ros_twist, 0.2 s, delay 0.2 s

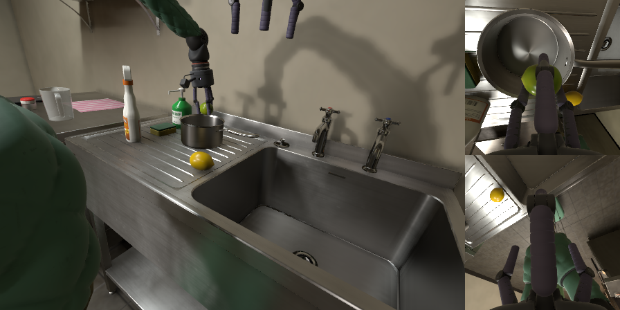R 459 -187 647, 0 0 -100, 0 -100 0, 102. L 724 161 412, 8 -15 -99, 49 -86 16, 46. Camera 79 -394 610, 77 50 -41, 57 -82 8

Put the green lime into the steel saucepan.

right_twist: {linear: {x: 0.000, y: 0.000, z: 0.000}, angular: {x: 0.00, y: 0.00, z: 0.00}}
right_gripper: {position: 0.102}
left_twist: {linear: {x: -0.002, y: -0.001, z: 0.001}, angular: {x: 0.00, y: 0.00, z: 0.00}}
left_gripper: {position: 0.042}
